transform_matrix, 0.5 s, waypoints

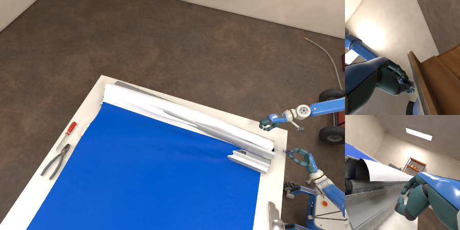R 825 -46 68, 39 44 -81, 79 28 54, 2, tips 18 34 106, 18 60 108, 7 43 74. L 632 2 20, 100 -1 -4, 0 97 -25, 6, tips 15 -36 124, 24 -59 125, 6 -56 125. Base. Camera 1073 708 1161, 19 -49 -85, -91 -41 4
right matrix: -0.462 0.795 0.394 0.825 0.853 0.277 0.442 -0.046 0.242 0.540 -0.806 0.068; gripper: 0.002; thumb: 0.018 0.034 0.106; index: 0.018 0.060 0.108; middle: 0.007 0.043 0.074
left matrix: -0.044 0.004 0.999 0.632 -0.245 0.969 -0.014 0.002 -0.968 -0.246 -0.041 0.020; gripper: 0.006; thumb: 0.015 -0.036 0.124; index: 0.024 -0.059 0.125; middle: 0.006 -0.056 0.125
base: 0.000 0.000 0.000

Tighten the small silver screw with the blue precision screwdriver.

right matrix: -0.462 0.795 0.393 0.826 0.853 0.276 0.443 -0.047 0.244 0.540 -0.806 0.067
left matrix: -0.058 0.017 0.998 0.633 -0.078 0.997 -0.022 0.002 -0.995 -0.079 -0.056 0.019; gripper: 0.000; thumb: 0.017 -0.045 0.121; index: 0.022 -0.051 0.122; middle: 0.006 -0.055 0.125
